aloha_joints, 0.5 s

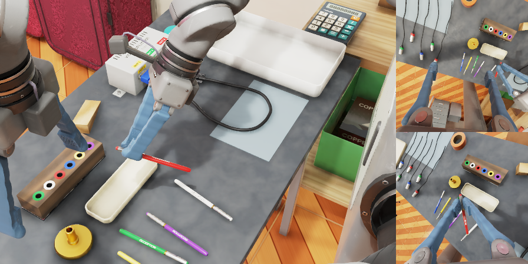R joints 73 39 -82 129 -144 82 38, 449 -4 152, 32 45 -84, 54 -81 -22, 6. L joints 111 45 -98 113 -109 111 -147, 458 179 280, 0 0 -100, 2 -100 0, 124. Camera 140 432 757, 27 -62 -73, -92 -40 -1
[1.946, 0.778, -1.706, 1.978, -1.900, 1.930, -2.560, 1.00, 1.279, 0.673, -1.432, 2.253, -2.520, 1.426, 0.660, 0.05]

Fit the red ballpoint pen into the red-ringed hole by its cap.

[1.946, 0.777, -1.707, 1.977, -1.901, 1.930, -2.560, 1.00, 1.119, 0.799, -1.301, 2.159, -2.352, 0.902, 0.371, 0.05]
